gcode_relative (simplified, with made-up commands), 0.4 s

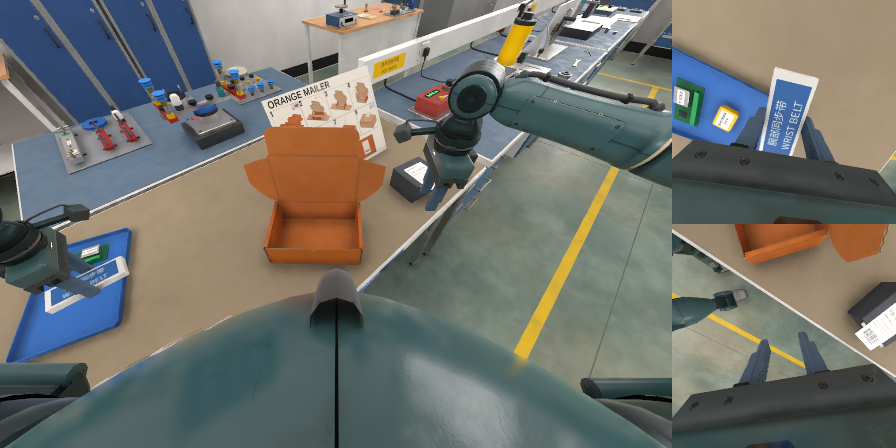R 450 -194 1013, 0 0 -100, 100 -2 0, 40. L 301 497 926, 1 -1 -100, -78 -63 0, 49. Base. Head 0 52. Camera 104 0 1362, 62 0 -79, 0 -100 0

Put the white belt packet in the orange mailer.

T2 G91 G1 X34.2 Y-85.4 Z0.6 A-0.2 B0.2 C8.7 S46.0
